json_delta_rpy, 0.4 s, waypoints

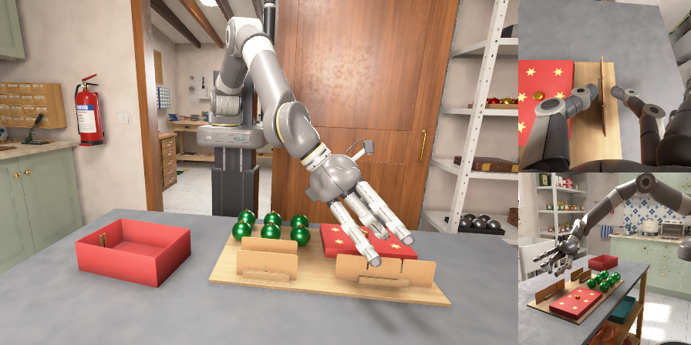R 652 527 135, 4 71 -70, 100 0 6, 20, tips 0 -23 175, 30 124 157, 0 20 178, -30 124 157. Camera 1202 390 370, -95 -20 -24, -21 98 3

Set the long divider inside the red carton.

{"arm": {"position": {"x": 3.4, "y": 16.8, "z": -27.5}, "rotation": {"roll": -0.2, "pitch": -0.5, "yaw": 0.8}, "thumb": {"thumb_x": 0.0, "thumb_y": -0.5, "thumb_z": 0.1}, "index": {"index_x": 0.0, "index_y": 0.3, "index_z": -0.3}, "middle": {"middle_x": 0.0, "middle_y": 0.4, "middle_z": 0.1}, "ring": {"ring_x": 0.0, "ring_y": 0.3, "ring_z": -0.3}}}
